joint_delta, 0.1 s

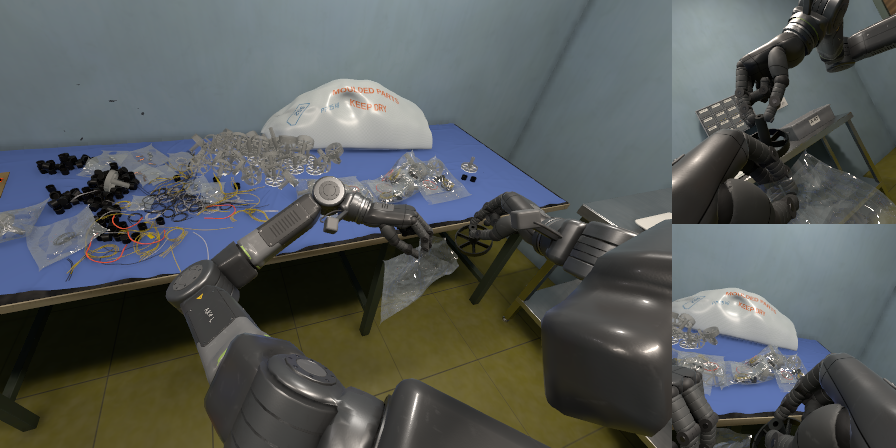R joints 110 23 -79 117 -134 70 -86, 496 89 279, 27 47 -84, 90 19 39, 2, tips 16 35 124, 16 60 125, 6 45 63, -15 72 123, -22 41 51. L joints 49 57 -26 103 131 -61 -48, 470 173 189, 1 -68 -73, -27 70 -66, 0, tips 17 -46 122, 22 -56 121, 4 -58 125, -10 -37 59, -21 -38 54. Torso joints 173. Camera -17 167 633, 70 28 -65, 44 -89 9

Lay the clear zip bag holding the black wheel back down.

R485481482526414530553498t502513496i502488496m500500500r500500500 Lt503492497i499509496m500500500r500500500l500500500
